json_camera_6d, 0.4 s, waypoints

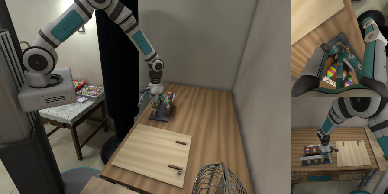R 55 47 1002, 0 88 47, 24 -45 86, 11, tips 0 -13 145, 89 -29 145, 9 10 146, -7 13 145, -90 -29 145. Camera 612, 1 -89 -46
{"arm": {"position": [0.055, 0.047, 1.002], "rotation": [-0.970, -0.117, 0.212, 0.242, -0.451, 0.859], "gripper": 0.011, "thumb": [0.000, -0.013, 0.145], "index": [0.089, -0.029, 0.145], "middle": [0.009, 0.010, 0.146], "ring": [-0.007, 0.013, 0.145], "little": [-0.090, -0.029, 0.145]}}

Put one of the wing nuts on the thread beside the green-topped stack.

{"arm": {"position": [0.054, 0.048, 1.002], "rotation": [-0.589, -0.375, 0.716, 0.808, -0.270, 0.524], "gripper": 0.000, "thumb": [0.000, -0.004, 0.140], "index": [0.091, -0.029, 0.145], "middle": [0.001, 0.003, 0.140], "ring": [-0.003, 0.004, 0.141], "little": [-0.089, -0.028, 0.145]}}
